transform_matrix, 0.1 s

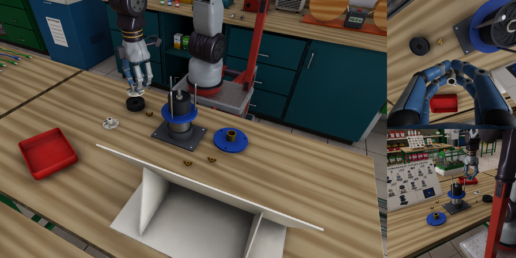R 695 -76 187, 0 0 -100, 44 90 0, 0, tips 18 -7 146, 18 7 146, -18 15 146, -18 -15 147. Base. Camera 1255 375 611, -68 -30 -66, -43 90 3
matrix: -0.899 0.438 -0.003 0.695 0.438 0.899 0.004 -0.076 0.005 0.003 -1.000 0.187; gripper: 0.000; thumb: 0.018 -0.007 0.146; index: 0.018 0.007 0.146; middle: -0.018 0.015 0.146; ring: -0.018 -0.015 0.147
base: 0.000 0.000 0.000

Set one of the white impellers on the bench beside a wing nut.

matrix: -0.957 0.291 0.005 0.698 0.291 0.957 0.001 -0.090 -0.004 0.003 -1.000 0.124; thumb: 0.018 -0.005 0.145; index: 0.018 0.003 0.145; middle: -0.018 0.009 0.145; ring: -0.018 -0.011 0.145
